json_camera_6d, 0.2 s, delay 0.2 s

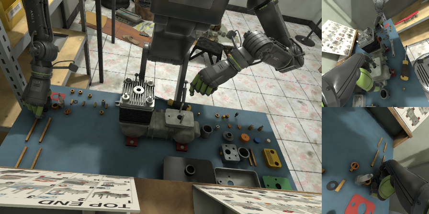R -432 17 779, -25 64 73, -4 74 -67, 12, tips 17 28 106, 17 67 107, 6 44 74, -10 40 66, -22 39 59. L 144 -53 728, -18 64 75, 94 -12 32, 39, tips 15 -10 124, 15 -84 125, 7 -43 74, -10 -40 66, -21 -39 60. Base. Camera 662, 18 -65 -74
{"right": {"position": [-0.432, 0.017, 0.779], "rotation": [0.968, 0.194, 0.160, -0.039, 0.745, -0.666], "gripper": 0.012, "thumb": [0.017, 0.028, 0.106], "index": [0.017, 0.067, 0.107], "middle": [0.006, 0.044, 0.074], "ring": [-0.010, 0.040, 0.066], "little": [-0.022, 0.039, 0.059]}, "left": {"position": [0.144, -0.053, 0.728], "rotation": [-0.295, -0.757, 0.583, 0.939, -0.116, 0.324], "gripper": 0.039, "thumb": [0.015, -0.010, 0.124], "index": [0.015, -0.084, 0.125], "middle": [0.007, -0.043, 0.074], "ring": [-0.010, -0.040, 0.066], "little": [-0.021, -0.039, 0.060]}, "base": [0.000, 0.000, 0.000]}

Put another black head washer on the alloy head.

{"right": {"position": [-0.435, 0.017, 0.782], "rotation": [0.968, 0.200, 0.154, -0.048, 0.744, -0.666], "gripper": 0.005, "thumb": [0.018, 0.032, 0.106], "index": [0.019, 0.060, 0.108], "middle": [0.006, 0.044, 0.074], "ring": [-0.010, 0.040, 0.066], "little": [-0.021, 0.039, 0.059]}, "left": {"position": [0.144, -0.053, 0.728], "rotation": [-0.295, -0.757, 0.583, 0.939, -0.116, 0.325], "gripper": 0.039, "thumb": [0.015, -0.009, 0.125], "index": [0.015, -0.084, 0.125], "middle": [0.007, -0.043, 0.074], "ring": [-0.010, -0.040, 0.065], "little": [-0.021, -0.039, 0.060]}, "base": [0.000, 0.000, -0.001]}
